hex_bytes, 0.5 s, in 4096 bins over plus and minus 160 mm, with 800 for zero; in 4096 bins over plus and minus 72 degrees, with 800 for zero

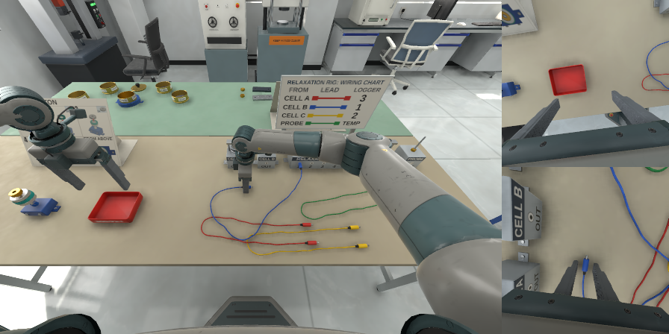R -19 654 461, 0 100 -1, -1 -1 -100, 36. L -447 462 330, 0 100 0, 100 0 0, 128. Base. Head 0 49. Camera 1489, 0 75 66, 100 0 0

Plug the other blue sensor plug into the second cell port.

7FF8017A880A802800FF1800800800800800800000800800800800800
